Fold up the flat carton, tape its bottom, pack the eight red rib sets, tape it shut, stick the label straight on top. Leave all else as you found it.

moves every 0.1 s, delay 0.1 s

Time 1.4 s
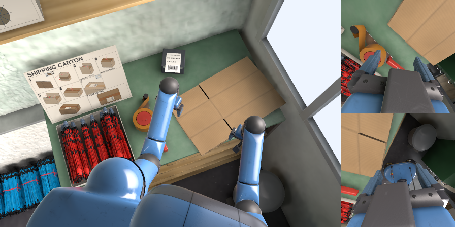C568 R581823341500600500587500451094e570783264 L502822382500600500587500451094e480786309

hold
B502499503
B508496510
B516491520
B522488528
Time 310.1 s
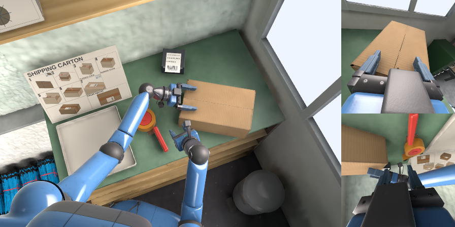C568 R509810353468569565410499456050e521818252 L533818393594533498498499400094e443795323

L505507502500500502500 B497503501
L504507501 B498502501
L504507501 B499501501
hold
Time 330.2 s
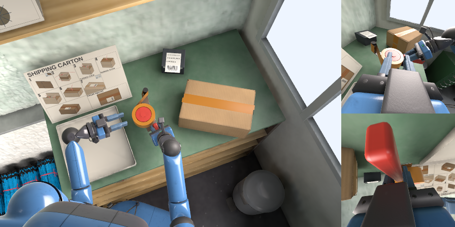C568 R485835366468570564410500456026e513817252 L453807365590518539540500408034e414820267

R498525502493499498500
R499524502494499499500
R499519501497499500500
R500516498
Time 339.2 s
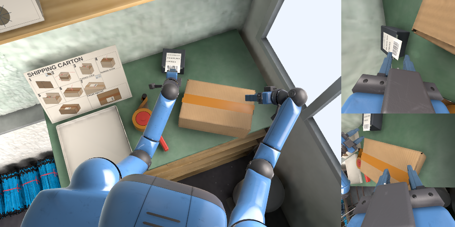C568 R593808390447577536585544530050e587785302 L506827431507567574494574433034e470810318

L499510505518500498500
L499512504521500499500
L499511504521499499500
L500509505518500498500
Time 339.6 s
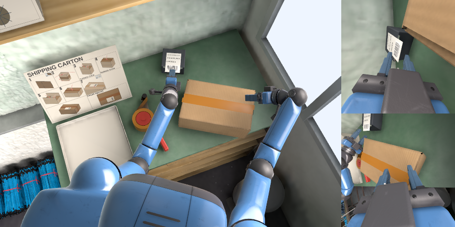C568 R593808390447577536585544530050e587785302 L506831433507546588496589454034e467814311

L501508508514501499500
L501506512509500500500
L501503514505500499500
L501501515503500499500
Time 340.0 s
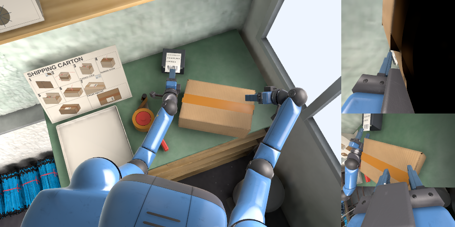C568 R594808390447577536585544529050e587785302 L506834438508529595497596471034e466814309

L501501515503500500500
L501501509
hold
hold
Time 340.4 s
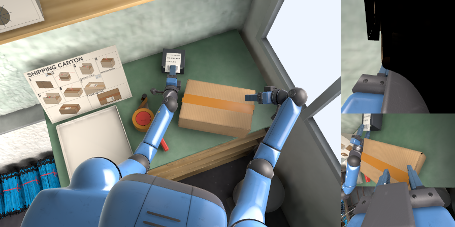C568 R594808390447577536585544529050e587785302 L507835443508526596498597474034e468812314

hold
hold
hold
L498500500
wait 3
L500499499500500500466
hold
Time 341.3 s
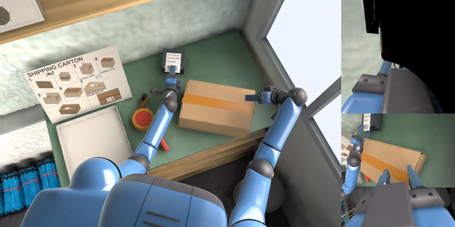C568 R594808390447577536585544530050e587785302 L506835443508526596498597474034e468812314

hold
hold
hold
hold
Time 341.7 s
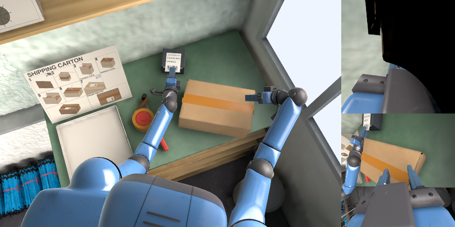C568 R594808390447577536585544529050e587785302 L506835443508526596498597474002e468812314

hold
hold
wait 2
R500499500500500500460 L499496501495500501500
R500499500500500500460 L499489502491500501500
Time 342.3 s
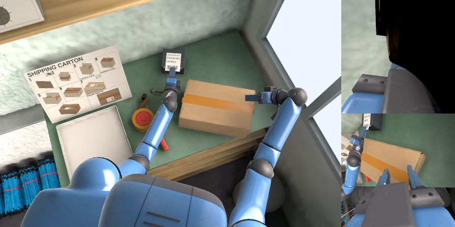C568 R594808390447577536585544530050e587785302 L506834443508525596498597475000e468812314

R500499500500500500460 L500481504489500501500
L500475504488500501500
R500500499500500500460 L501468501492500500500
R500500500500500500469 L502465498497501500500
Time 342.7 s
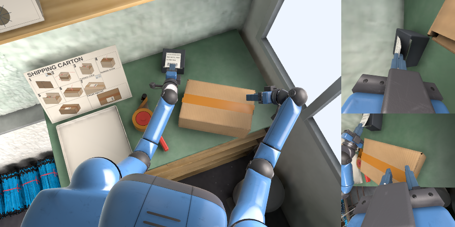C568 R594808390447577536585544529031e587785302 L506826444508540591496592460000e469811318

R499500501499501500500 L505464495502504500500
R497499502497501500500 L511466492504509500500
R494498503494503499500 L521476488500517499500
R491497505492505498500 L530485485495525499500
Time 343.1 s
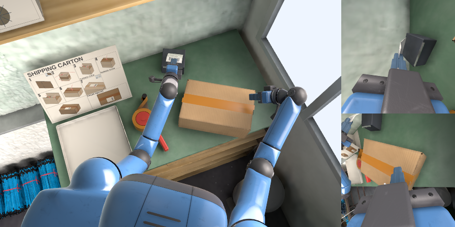C568 R593808390447578535585545528000e587784303 L509811442514540590493592460000e469810319

R489497507492505498500 L534488482495530499500
R489497506491505498500 L535488480496531498500
R490497505491505498500 L535487478497531497500
R490496506492505498500 L534486478498531497500
